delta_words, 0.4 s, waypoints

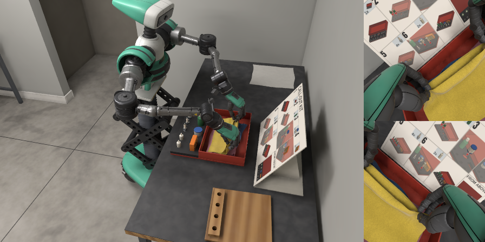R 166 904 951, -1 100 10, 99 2 -11, 0, tips 17 42 123, 22 57 126, 4 56 125, -13 50 122, -28 52 109. L 217 908 1130, -6 100 -7, -90 -2 45, 0, tips 17 -46 122, 23 -58 126, 4 -57 124, -13 -52 122, -27 -54 109. Base. Camera 975, -3 63 78, 100 5 0

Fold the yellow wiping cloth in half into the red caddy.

R right 16 down 19 near 5 tipleft 1t501519492i498485494m500493497r500500500l500500500 L right 13 down 18 near 4 tipleft 1t502485492i498516494m500505498r500499500 B500500500
